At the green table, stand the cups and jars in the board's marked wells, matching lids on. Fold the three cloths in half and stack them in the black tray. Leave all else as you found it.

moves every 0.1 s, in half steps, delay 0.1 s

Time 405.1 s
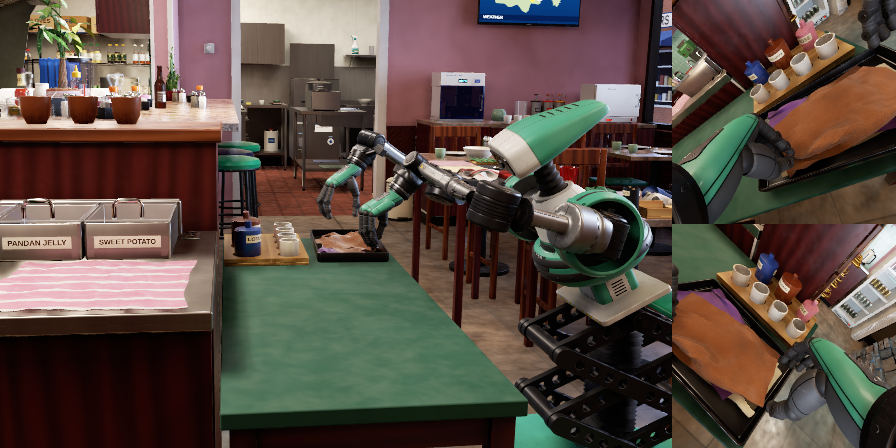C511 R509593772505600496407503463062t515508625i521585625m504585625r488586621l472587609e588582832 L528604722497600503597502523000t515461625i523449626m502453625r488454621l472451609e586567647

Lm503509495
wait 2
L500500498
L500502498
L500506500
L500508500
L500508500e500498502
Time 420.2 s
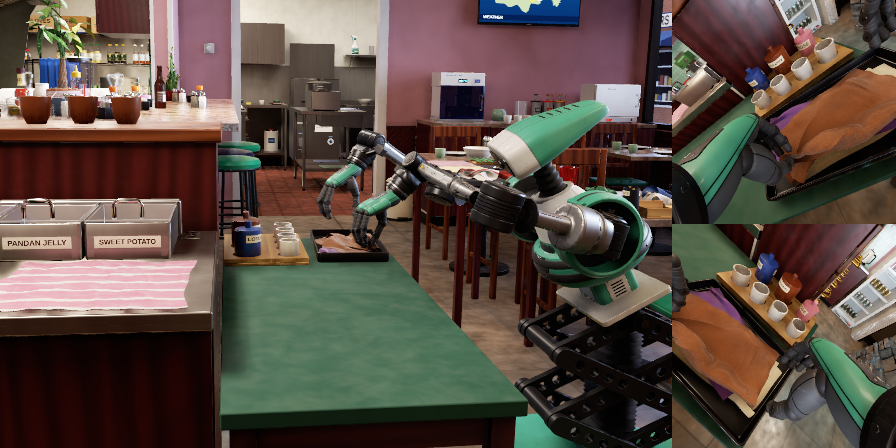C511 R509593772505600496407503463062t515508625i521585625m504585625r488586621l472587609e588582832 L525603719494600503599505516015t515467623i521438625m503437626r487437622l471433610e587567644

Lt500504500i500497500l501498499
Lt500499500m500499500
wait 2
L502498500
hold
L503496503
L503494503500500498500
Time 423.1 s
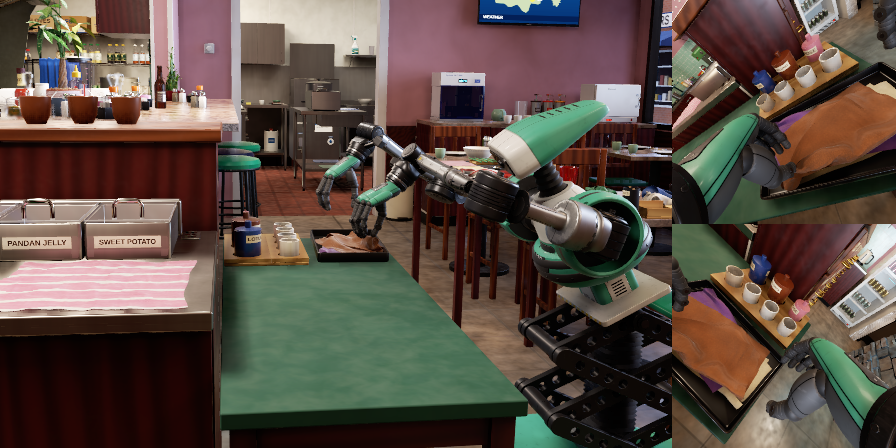C511 R508588778505600496407503463062t515508625i521585625m504585625r488586621l472587609e589581832 L524599726492600500596508528022t515471624i521434625m504435625r488434622l472432609e586563654

L494506517499492506500
L499512506
L500516500
L500516498500500502500
L500516498
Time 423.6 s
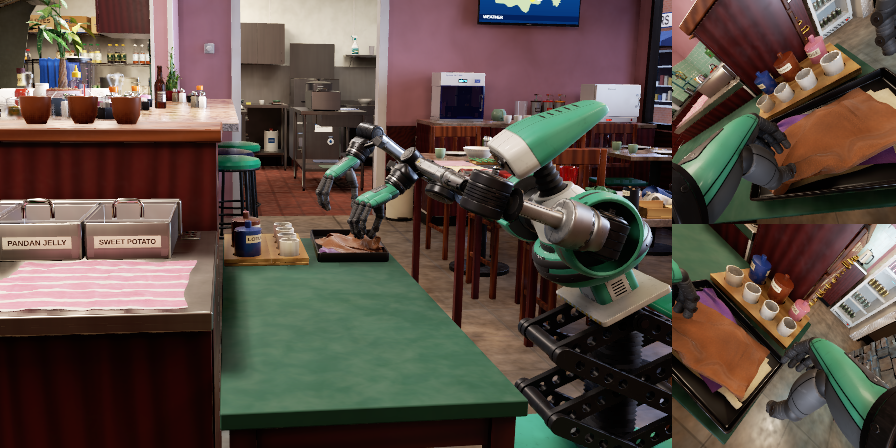C511 R508588778505600496407503463062t515508625i521585625m504585625r488586621l473587609e589581832 L523601729488599499594512533023t515472624i521434625m504434625r488434622l472432609e584563659

L502516500500500502500
L502516500500500502500
L502516500e500500498
L500512500
L500508500
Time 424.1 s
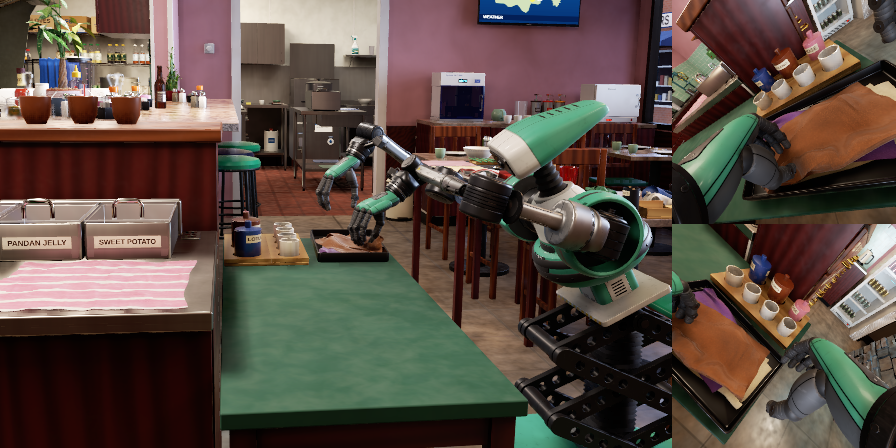C511 R508588778505600496407503463062t515508625i521585625m504585625r488586621l472587609e589581832 L523605729487599498593513533023t515472624i521434625m504434625r488434622l472432609e584565658

L500508500
L500508500
L500508500
L500508500
hold
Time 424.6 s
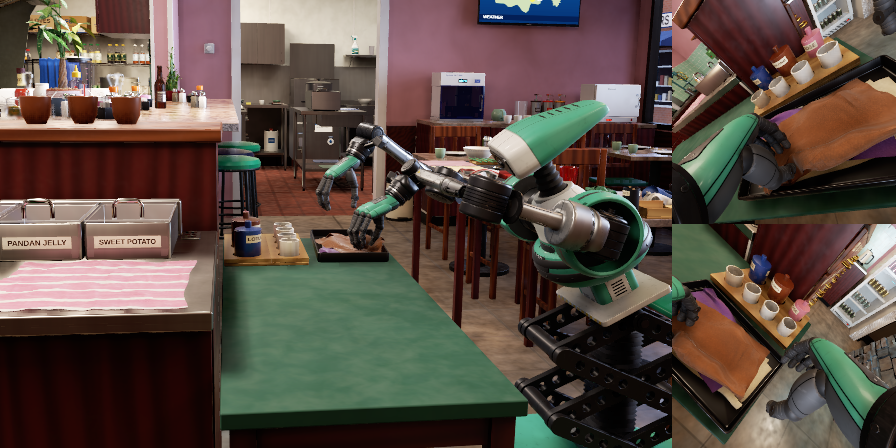C511 R508588778505600496407503463062t515508625i521585625m504585625r488586621l473587609e589581832 L523607729487599498593513533023t515472624i521434625m504434625r488434622l472432609e584565658

Lt501501500
hold
Lt501501501
hold
Lt502501501
Lt502502501
L500502498
L500496498
L500492500
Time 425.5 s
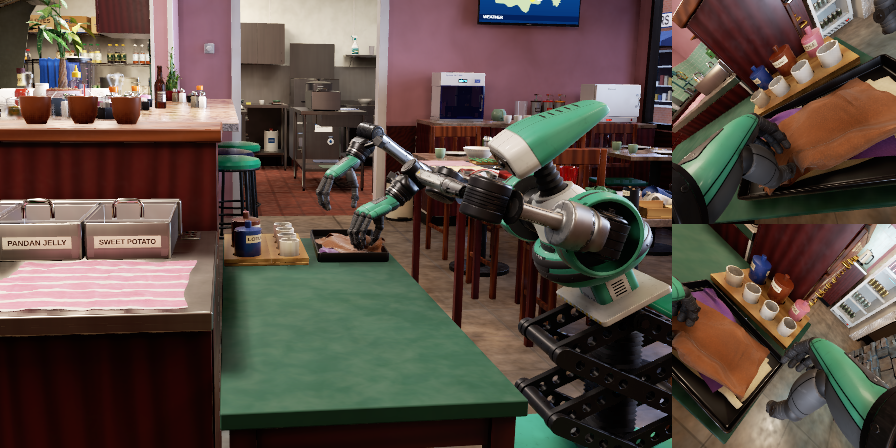C511 R509588778505600496407503463062t515508625i521585625m504585625r488586621l473587609e589581832 L523607729487599498593513533022t515472625i521434625m504434625r488434622l472432609e584566658

L500488500t501502500
L502484500
L502484500t500500499
L502484500t499499499
L500486500
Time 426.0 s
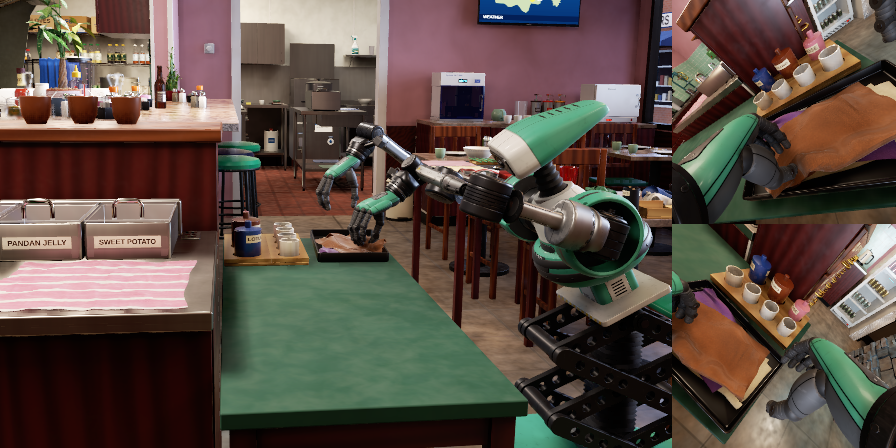C511 R508588778505600496407503463062t515508625i521585625m504585625r488586621l472587609e589581832 L523604729487599498593513533024t516473625i521434625m504434625r488434622l472432609e584565658

L500484498500506500500t499499500
L501480496500518498500
L501476494501528496500
L501476494501532496500e510494465
L499478494501532496500
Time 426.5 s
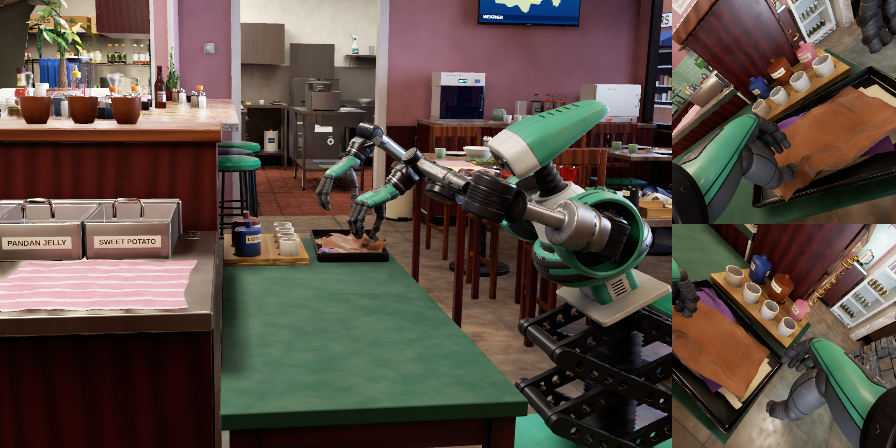C511 R508588777505600496407503463062t515508625i521585625m504585625r488586621l472587609e589581832 L523600729488599500597511521023t515472624i521434625m504434625r488434622l472432609e585564655

L499476494503530497500
L501482494503524497500
L501490496
hold
hold
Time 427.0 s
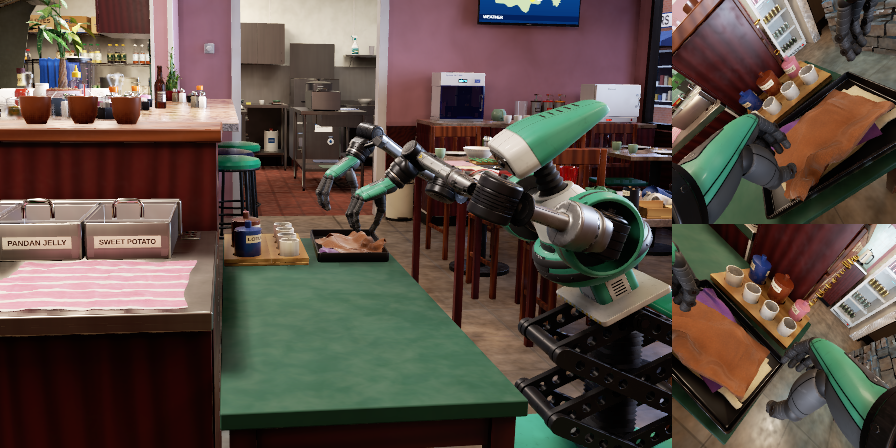C511 R508588777505600496407503463062t515508625i521585625m504585625r488586621l472587609e589581832 L523596727491600504600509502023t515472624i521434625m504434625r488434622l472432609e587564648

hold
hold
L500500498501514504500t500503500i500497500m500497500r500496500l500496500
L499500496504526511500t500508500i500492500m500492500r500491500l500491500
L496500491505534515500t500508500m500492500
L496500491505534515500
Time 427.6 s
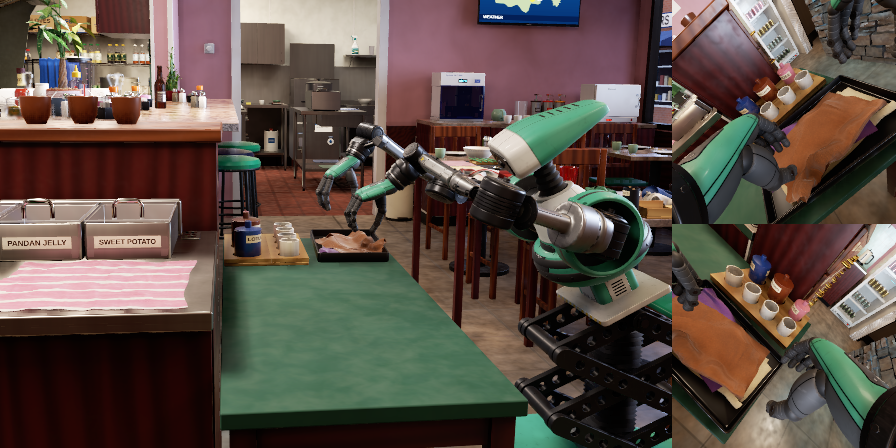C511 R508588778505600496407503463062t515508625i521585625m504585625r488586621l472587609e589581832 L523596727487599506599514491032t515476624i521429625m504429625r488429622l472426609e587565645

L496500493505534513500
L496500493505534513500e516518458
L496502491505534513500
L496500491505532513500
L496500491505532513500
